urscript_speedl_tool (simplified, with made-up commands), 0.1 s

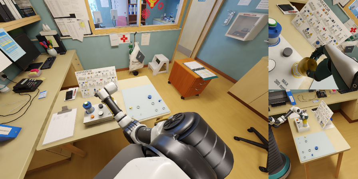R -223 619 514, 0 100 0, -52 0 85, 33, tips 16 20 124, 24 68 125, 7 68 125, -10 43 56, -22 41 51. Base. Head -43 45. Camera 1562, 0 71 70, 100 0 0

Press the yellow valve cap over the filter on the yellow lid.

speedl(in_tool([0.000, -0.004, 0.029, 0.00, 0.00, 0.00]), a=5)
rq_move(207)
set_thumb([0.000, 0.000, 0.000])
set_index([0.000, 0.000, 0.000])
set_middle([0.000, 0.000, 0.000])
set_ring([0.000, 0.000, 0.000])
set_little([0.000, 0.000, 0.000])
set_base([0.000, 0.000, 0.00])
set_head([0.00, 0.00])
